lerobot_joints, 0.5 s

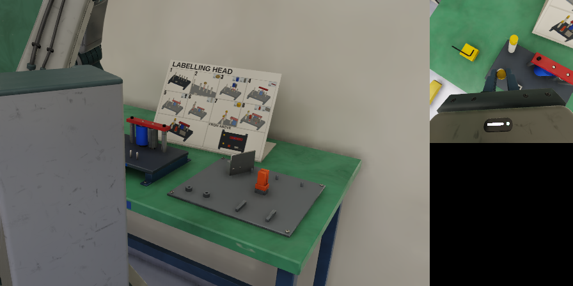R joints 66 27 39 113 -54 19 -134, 530 -328 148, 44 -30 -85, -56 -83 0, 21. Torso joints 532. Base. Camera -563 118 497, 72 -60 -36, -62 -78 5
{"j1.pos": 66.4, "j2.pos": 27.5, "j3.pos": 38.7, "j4.pos": 112.8, "j5.pos": -54.0, "j6.pos": 19.4, "j7.pos": -134.3, "grip.pos": 19, "t1.pos": 532.3, "forward.pos": 0.0, "left.pos": 0.0, "turn_left.pos": 0.0}

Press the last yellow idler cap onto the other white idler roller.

{"j1.pos": 65.1, "j2.pos": 28.2, "j3.pos": 37.5, "j4.pos": 112.6, "j5.pos": -55.1, "j6.pos": 18.5, "j7.pos": -133.2, "grip.pos": 0, "t1.pos": 532.3, "forward.pos": 0.1, "left.pos": -0.1, "turn_left.pos": 0.0}
